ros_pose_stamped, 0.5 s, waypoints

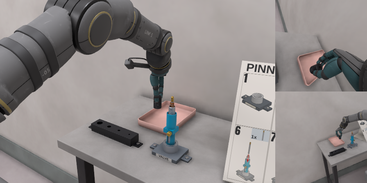R 673 84 917, -6 -6 -100, 90 43 -8, 19, tips 13 22 105, 21 53 105, 5 55 105. Base. Camera -23 -360 1284, 74 55 -39, 59 -80 -1
pose: {position: {x: 0.6727, y: 0.0835, z: 0.9175}, orientation: {x: -0.533, y: -0.845, z: 0.042, w: 0.009}}
gripper: {position: 0.0190}
thumb: {thumb_x: 0.0128, thumb_y: 0.0223, thumb_z: 0.1048}
index: {index_x: 0.0206, index_y: 0.0533, index_z: 0.1052}
middle: {middle_x: 0.0055, middle_y: 0.0545, middle_z: 0.1055}
base: {forward: 0.0000, left: 0.0000, turn_left: 0.000}

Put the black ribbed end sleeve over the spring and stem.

pose: {position: {x: 0.5916, y: -0.0127, z: 1.0298}, orientation: {x: -0.348, y: -0.938, z: 0.006, w: -0.003}}
gripper: {position: 0.0041}
thumb: {thumb_x: 0.0135, thumb_y: 0.0281, thumb_z: 0.1037}
index: {index_x: 0.0202, index_y: 0.0505, index_z: 0.1044}
middle: {middle_x: 0.0053, middle_y: 0.0525, middle_z: 0.1050}
base: {forward: -0.0001, left: 0.0000, turn_left: 0.000}
